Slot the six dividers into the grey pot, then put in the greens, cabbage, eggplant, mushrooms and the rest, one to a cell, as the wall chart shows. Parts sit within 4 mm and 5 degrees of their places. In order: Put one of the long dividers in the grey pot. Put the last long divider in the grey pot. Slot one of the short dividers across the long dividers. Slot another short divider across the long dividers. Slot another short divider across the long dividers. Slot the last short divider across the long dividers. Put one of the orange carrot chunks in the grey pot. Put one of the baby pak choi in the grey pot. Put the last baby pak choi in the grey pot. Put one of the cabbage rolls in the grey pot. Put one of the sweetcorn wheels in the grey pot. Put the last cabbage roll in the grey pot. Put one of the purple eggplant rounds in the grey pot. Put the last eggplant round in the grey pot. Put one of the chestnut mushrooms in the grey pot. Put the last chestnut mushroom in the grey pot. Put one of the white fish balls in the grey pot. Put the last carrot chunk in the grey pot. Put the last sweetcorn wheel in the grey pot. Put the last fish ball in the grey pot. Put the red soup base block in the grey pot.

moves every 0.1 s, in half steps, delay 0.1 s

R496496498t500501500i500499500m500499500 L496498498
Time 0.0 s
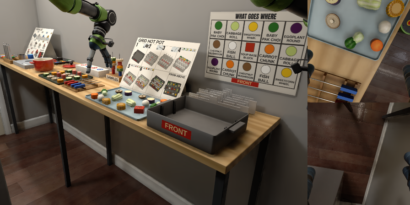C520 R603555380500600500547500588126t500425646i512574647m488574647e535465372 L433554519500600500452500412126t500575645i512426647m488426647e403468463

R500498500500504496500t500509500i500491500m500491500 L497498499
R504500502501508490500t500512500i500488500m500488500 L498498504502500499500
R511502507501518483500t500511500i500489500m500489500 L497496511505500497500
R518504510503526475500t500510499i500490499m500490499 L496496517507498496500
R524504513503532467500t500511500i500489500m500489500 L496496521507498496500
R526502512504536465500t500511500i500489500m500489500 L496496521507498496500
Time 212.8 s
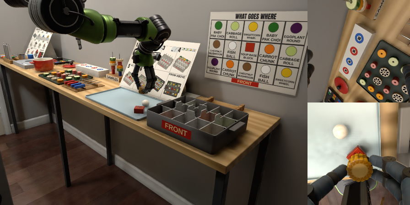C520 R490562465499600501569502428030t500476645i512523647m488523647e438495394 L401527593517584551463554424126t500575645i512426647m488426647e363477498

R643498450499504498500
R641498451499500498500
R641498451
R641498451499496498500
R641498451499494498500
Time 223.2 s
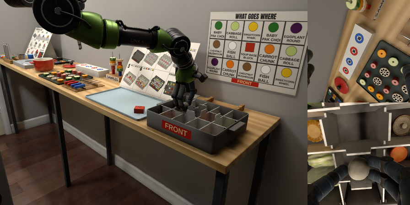C520 R527572442500600499431500428027t500477646i512520647m488520646e438495394 L401527593517584551463554424126t500575645i512426647m488426647e363477498

Rt500498500i500502500m500502500
Rt500498500m500503500
Ri500502500m500503500
Rt500500499i500502500
hold
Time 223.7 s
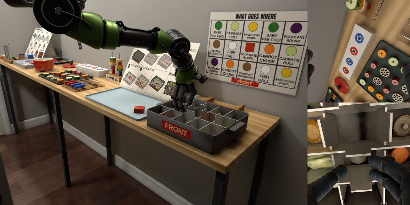C520 R527573442500600499431500428032t500474646i512523647m488523647e439495394 L401527593517584551463554424126t500575645i512426647m488426647e363477498

Rm500501500
hold
Rt500500501
hold
hold
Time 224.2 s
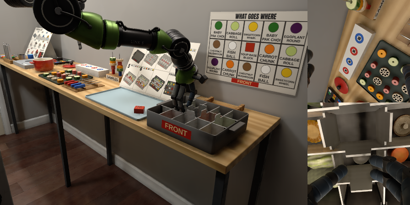C520 R527573442500600499431500428032t500475645i512524647m488524647e439495394 L401527593517584551463554424126t500575645i512426647m488426647e363477498

hold
hold
R497468499
R496442500500496500500t500497500i500504500m500504500
R487434506502484499500t500491500i500509500m500509500
R476446510502470499500
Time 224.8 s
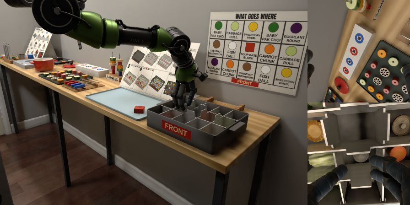C520 R527569442500600499431500428033t500474646i512524647m488525647e438495394 L401527593517584551463554424126t500575645i512426647m488426647e363477498

R469468514500458500500
R466484516500452500500
R464494518501450502500
R465498519501448502500
R464498518501448502500
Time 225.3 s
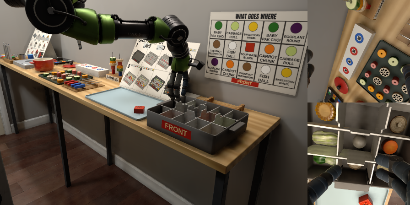C520 R521563445501600500452500412050t500466646i512533647m488533647e435495392 L401527593517584551463554424126t500575645i512426647m488426647e363477498

R464498518501448502500
R464498518501450502500
R464500518500450500500
R464500518500450500500
R462500519500448500500
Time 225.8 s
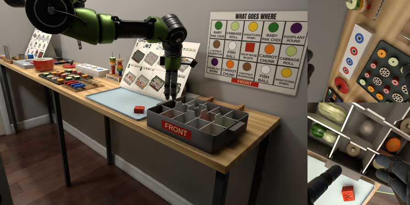C520 R514562449500600500485500401050t500466646i512533647m488533647e435495392 L401527593517584551463554424126t500575645i512426647m488426647e363477498

R464498518501448502500
R462498519501450502500
R462498519501450502500
R462500519501450502500
R462500519501450502500
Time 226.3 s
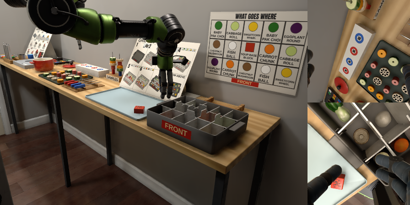C520 R507562453500600500520500402050t500466646i512533647m488533647e436495393 L401527593517584551463554424126t500575645i512426647m488426647e363477498

R462498519500448500500
R462498519500448500500
R460498520500448500500
R460498520501450502500
R460498520501450502500
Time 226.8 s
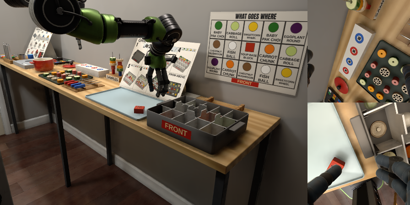C520 R500562457501600500552500415050t500466646i512533647m488533647e438495393 L401527593517584551463554424126t500575645i512426647m488426647e363477498

R460500520501450502500
R460500520500450500500
R460500520500450500500
R460498520500450500500
R460498520501450502500
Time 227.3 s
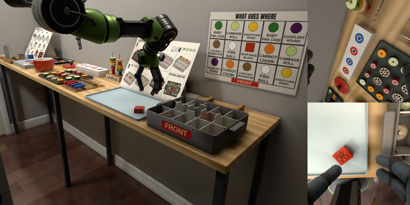C520 R492563461500600500578500437050t500466646i512533647m488533647e440495395 L401527593517584551463554424126t500575645i512426647m488426647e363477498

R462502519499450503500
R466518516498450501500
R472538512500450500500
R481554507500456500500
R489560502501464502500
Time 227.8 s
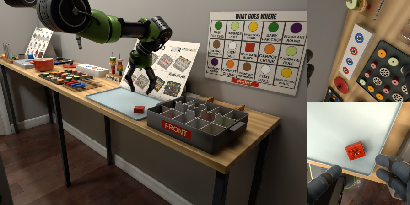C520 R485565465500600500595500467050t500466646i512533647m488533647e442495398 L401527593517584551463554424126t500575645i512426647m488426647e363477498

R494546499
hold
R499510498500496500500
R499502498
hold
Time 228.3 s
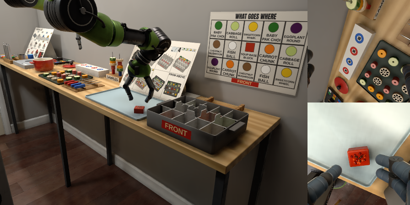C520 R484573465499600500599501483050t500466646i512533647m488533647e445494401 L401527593517584551463554424126t500575645i512426647m488426647e363477498

hold
R499520498502496499500
R497540499502494499500
R497554499
R499552498500496500500t500505500i500495500m500496500
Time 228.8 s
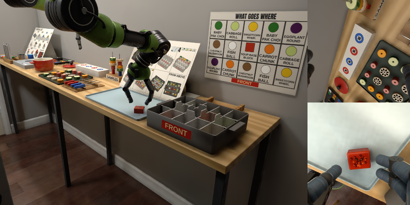C520 R484577465500600500599500485050t500466646i512533647m488533647e445494401 L401527593517584551463554424126t500575645i512426647m488426647e363477498

R500538500i500494500m500495500
R499522498t500506500m500495500
Rt500506500i500494500m500495500
R499502498t500506500i500494500m500495500
Rt500501500i500499500m500495500
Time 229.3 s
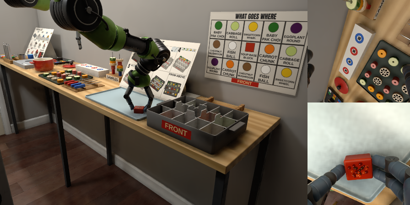C520 R484583465500600500599500486037t500473646i512526647m488527647e447494404 L401527593517584551463554424126t500575645i512426647m488426647e363477498

Rt500503499i500497499m500498499
Rt500507498i500494498m500496499
hold
R499484498
R499454498
R499418498500508500500
R501388497500520500500
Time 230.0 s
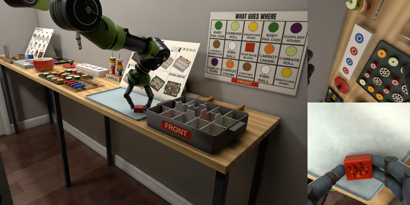C520 R484581465500600500599500486036t500473646i512526647m488527647e447494403 L401527593517584551463554424126t500575645i512426647m488426647e363477498

R506390491500534500500
R517412485500544500500
R529444478500548500500
R538472474500552500500
R545488470500552500500
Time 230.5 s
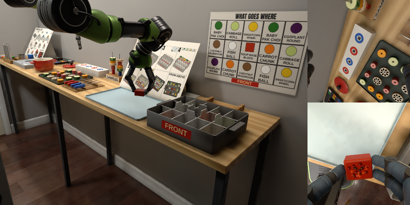C520 R486563464500600500594500466036t500473646i512526647m488527647e442495397 L401527593517584551463554424126t500575645i512426647m488426647e363477498

R547496469500554500500
R546498467500552500500
R546498467500554500500
R546498467499552498500
R548498468499552498500
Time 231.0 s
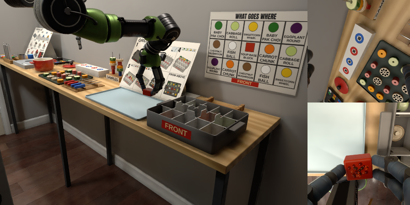C520 R495562458499600500576501435036t500473646i512526647m488527647e440495395 L401527593517584551463554424126t500575645i512426647m488426647e363477498

R548498468499552498500
R548500468500554500500
R546500467500554500500
R546500467499554498500
R544498468499552498500
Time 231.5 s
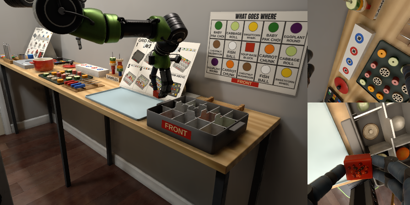C520 R505562452499600500548500412036t500473646i512526647m488527647e439495394 L401527593517584551463554424126t500575645i512426647m488426647e363477498

R544498468501552497500
R545498470501552497500
R545498470500552500500
R545498470500552500500
R545498470500552500500
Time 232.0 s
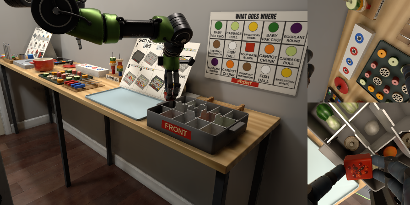C520 R515562446500600500510500400036t500473646i512526647m488527647e438495394 L401527593517584551463554424126t500575645i512426647m488426647e363477498

R544500468499554498500
R545498470499554498500
R542498469499554498500
R543498471499552498500
R542500469499552498500
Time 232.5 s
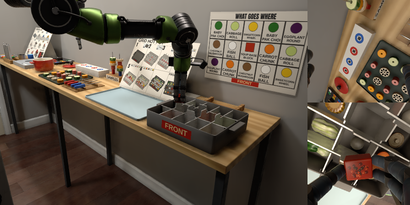C520 R523562441499600500477500403036t500473646i512526647m488527647e438495394 L401527593517584551463554424126t500575645i512426647m488426647e363477498

R543498471501552497500
R545498470501552497500
R545498470501552497500
R540504473500548500500
R531512478500538500500
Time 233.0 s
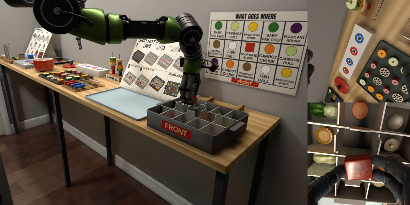C520 R532562435500600500444500417036t500473646i512526647m488527647e440495394 L401527593517584551463554424126t500575645i512426647m488426647e363477498

R519516486500526500500
R509512492
hold
R501500497499502498500
hold
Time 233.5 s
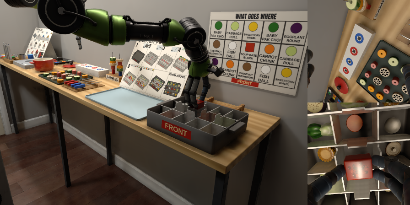C520 R536564432500600500430500428036t500473646i512526647m488527647e442495395 L401527593517584551463554424126t500575645i512426647m488426647e363477498

hold
R500508496500502500500
R500516493500504500500t500505499i500496499
R500516493t500502500i500499500m500499500
Rt500499500i500501500m500501500
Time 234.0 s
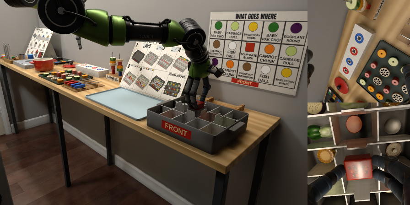C520 R536565432500600500430500429036t500473646i512526647m488527647e442495395 L401527593517584551463554424126t500575645i512426647m488426647e363477498

Rt500498500i500502500m500502500
Rt500497500i500503500m500503500
hold
Rm500501500
hold
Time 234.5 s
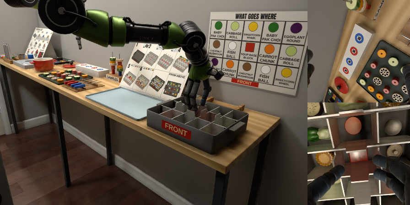C520 R536566431500600500429500430042t500470646i512529647m488529647e442495395 L401527593517584551463554424126t500575645i512426647m488426647e363477498

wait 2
R499472498498500497500
R499444498494500494500t500497500i500503500m500503500
R497418499484500486500t500488500i500511500m500511500
R496406500474500481500t500480500i500519500m500519500
R497404502467498473500t500475499i500525499m500525499
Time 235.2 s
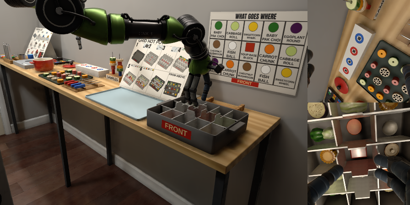C520 R536560431503600497429500430050t500466646i512533647m488533647e440495394 L401527593517584551463554424126t500575645i512426647m488426647e363477498

R497404502463498471500t500473499i500528499m500528499
R498406501463498471500t500476500i500528499m500524500
R498406501463500471500t500485500
R498408501463500471500t500490499m500510499
R497412499464500473500i500502500
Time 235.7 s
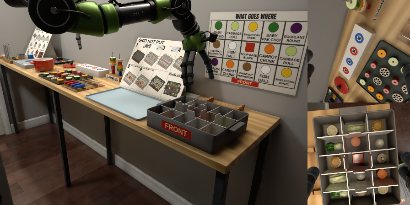C520 R537541431521594474429496429124t500430646i512572647m488569647e436495393 L401527593517584551463554424126t500575645i512426647m488426647e363477498

R497422499470498474500t500497500m500503500
R497438499476498480500
R497460499
R499480498491500494500
hold
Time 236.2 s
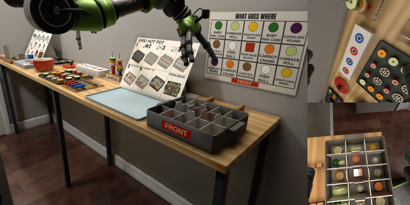C520 R537527431536583457429494430126t500425646i512574647m488574647e436495392 L401527593517584551463554424126t500575645i512426647m488426647e363477498

hold
hold
hold
R497512507505494504500
R498528515510488508500
R494548529517480513500
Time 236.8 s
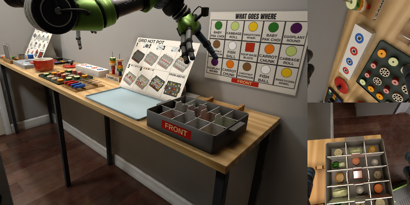C520 R537527431537582456429494429126t500425646i512574647m488574647e436495392 L401527593517584551463554424126t500575645i512426647m488426647e363477498

R494564539526476515500
R488572545533474515500
R487572548537474515500
R487568548541478513500
R487560548544482511500
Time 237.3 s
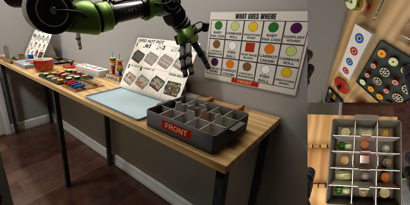C520 R535539439534591475441500419126t500425646i512574647m488574647e434495391 L401527593517584551463554424126t500575645i512426647m488426647e363477498

R487556543547488508500
R491548539548492506500
R496540531550500505500
R500532523549506503500
R503528512548514501500
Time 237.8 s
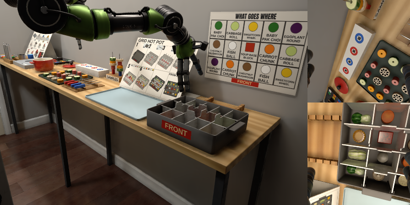C520 R533550449529595507448522417126t500425646i512574647m488574647e431495390 L401527593517584551463554424126t500575645i512426647m488426647e363477498

R507526503545518501500
R509520495538520500500
R508514490528518499500
R505508492516512499500
hold
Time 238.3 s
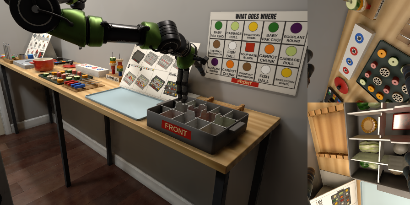C520 R535555451530590530440543433126t500425646i512574647m488574647e429494390 L401527593517584551463554424126t500575645i512426647m488426647e363477498

hold
hold
hold
R499518498
R499538498
R498558497
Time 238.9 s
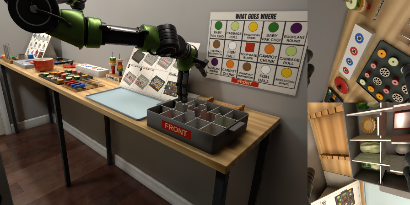C520 R535556450531589532438545436126t500425646i512574647m488574647e428494390 L401527593517584551463554424126t500575645i512426647m488426647e363477498

R498564497502500499500
R499562498
R499556498
R498540497
R499522494
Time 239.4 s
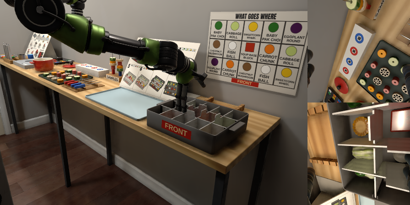C520 R535567450532589533438546436126t500425646i512574647m488574647e431495391 L401527593517584551463554424126t500575645i512426647m488426647e363477498

R499510494
R500506496
R499506498
R499506498
hold
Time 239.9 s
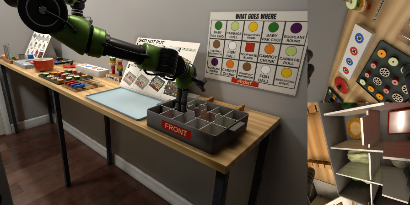C520 R535571450532589533438546436126t500425646i512574647m488574647e433495392 L401527593517584551463554424126t500575645i512426647m488426647e363477498

R498502501
R499500503
R500500504
R500500504
hold
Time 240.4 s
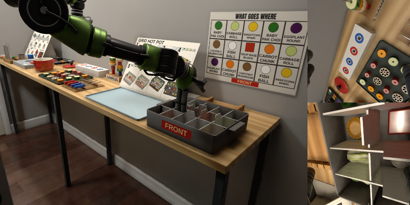C520 R535571450532589532438545436126t500425646i512574646m488574647e433495392 L401527593517584551463554424126t500575645i512426647m488426647e363477498

R498496501
R497494499
R497490499i500499501
R496484498i500498501
R498458497i500499500
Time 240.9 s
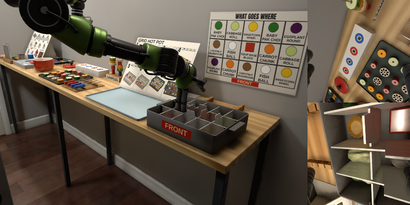C520 R535571451532589533438545436126t500425646i512575647m488574647e433495392 L401527593517584551463554424126t500575645i512426647m488426647e363477498

R498432497
R499416498
R498418497
R498442497i500501500
hold
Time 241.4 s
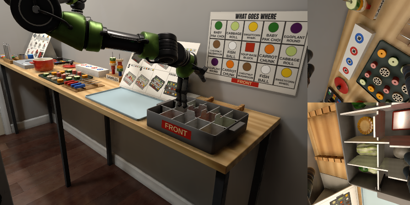C520 R535559450532589533438546436126t500425646i512573647m488574647e429494390 L401527593517584551463554424126t500575645i512426647m488426647e363477498

hold
hold
hold
R496496498497494502500
R491496496494486506500
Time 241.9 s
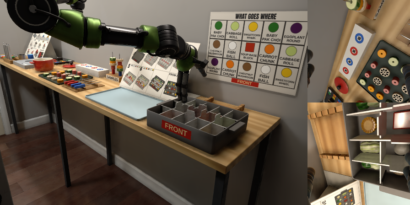C520 R535556450532589533438546436126t500425646i512574647m488574647e428494390 L401527593517584551463554424126t500575645i512426647m488426647e363477498

R486500492489474509500
R479508489487464513500
R477514486487456513500
R474514485487452513500
R474512481490450511500
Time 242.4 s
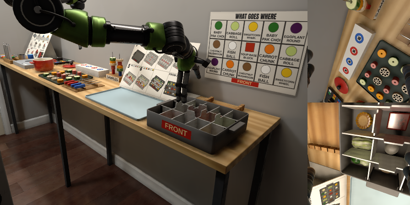C520 R531557449519593531450537421126t500425646i512574647m488574647e431495391 L401527593517584551463554424126t500575645i512426647m488426647e363477498

R474508481493450511500
R472504477495450510500
R472500477496450509500
R471498476501448509500
R472496473502448508500
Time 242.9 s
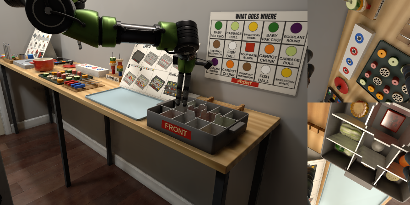C520 R526558445503595530478530407126t500425646i512574647m488574647e437495393 L401527593517584551463554424126t500575645i512426647m488426647e363477498

R472492470507448507500
R472490470509450506500
R473488467510450505500
R472486466513450506500
R473484463515452505500
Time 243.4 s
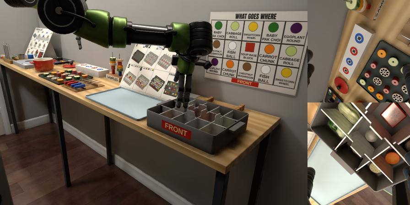C520 R520557440488594533509534407126t500425646i512574647m488574647e443495394 L401527593517584551463554424126t500575645i512426647m488426647e363477498

R474484462517454504500
R477490467517460504500
R482496471514468503500
R488500481508478502500
hold
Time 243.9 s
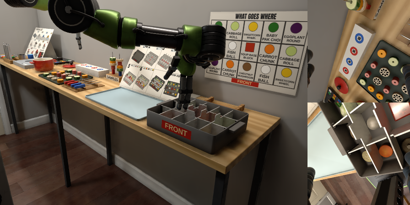C520 R515555433476589538533544417126t500425646i512574647m488574647e450494394 L401527593517584551463554424126t500575645i512426647m488426647e363477498

R495500496
hold
hold
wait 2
R499522498
R497544499
